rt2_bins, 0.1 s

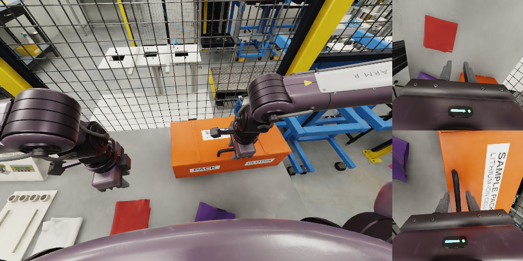R 379 -169 157, 14 0 -99, 99 4 14, 39. L 301 193 186, -1 0 -100, 99 14 -1, 28. Base. Head -6 53. Camera 129 -7 627, 60 -6 -80, -10 -100 0

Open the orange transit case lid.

0 128 128 128 128 128 128 178 128 128 128 128 128 128 189 128 128 128 128 128
